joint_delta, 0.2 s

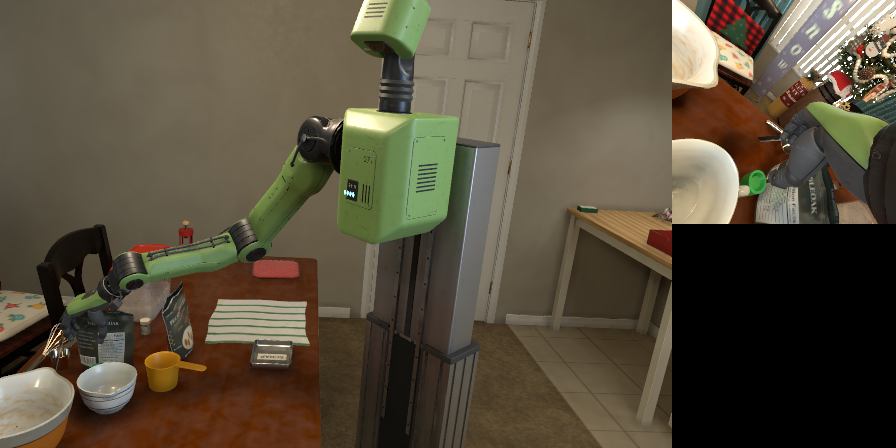R joints 8 35 75 -58 42, 493 -518 132, -5 -19 -98, 75 -66 9, 52, tips 15 13 124, 21 80 125, 4 81 125, -12 81 122. Torso joints 848. Base. Camera 808 692 773, -64 -71 -28, -75 66 6

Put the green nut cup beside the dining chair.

R494486443582405499t500500500i500500500m500500500r500500500 B500500500
